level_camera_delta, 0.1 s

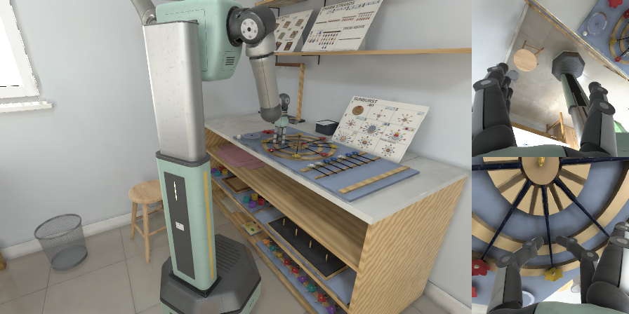R 253 468 1367, -3 99 -12, -27 -12 -95, 19, tips 0 -21 145, 23 99 133, 0 16 147, -23 102 130. L -225 -7 1562, 0 100 0, 85 0 -53, 126, tips 0 76 145, 23 -74 147, 0 -74 147, -23 -74 147. Base. Camera 1308, -1 38 92, 100 2 0

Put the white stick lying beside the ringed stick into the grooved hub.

R506477500499499500498t500501500i500504496m500500500r500500500 L500500500500500500500 B500500500
